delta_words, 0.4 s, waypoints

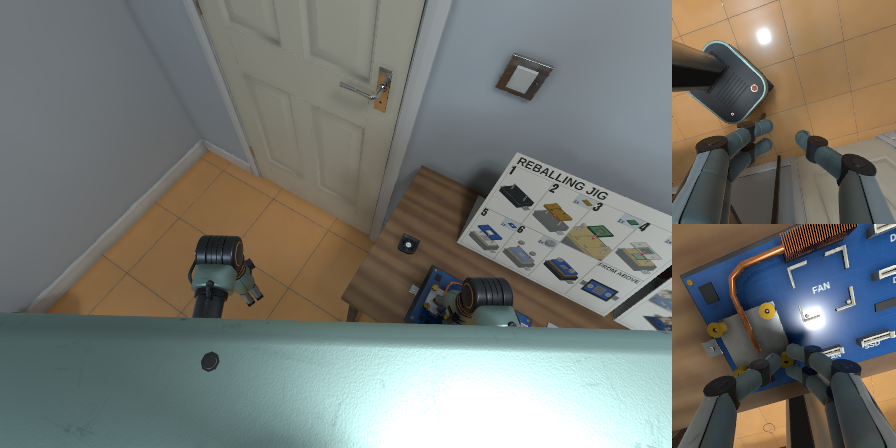R 284 824 137, 0 100 0, 66 0 -75, 4, tips 0 -12 145, 12 11 146, -12 9 147. L -224 790 200, -3 100 -3, -62 1 78, 24, tips 0 21 145, 12 -20 147, -12 -20 146. Base. Camera 872, 0 90 44, 100 0 0

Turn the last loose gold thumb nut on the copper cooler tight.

R right 2 away 2 cw 28 open 1t500499500i500501500m500501500 L right 0 open 1t500500500i500500500m500500500 B500500500
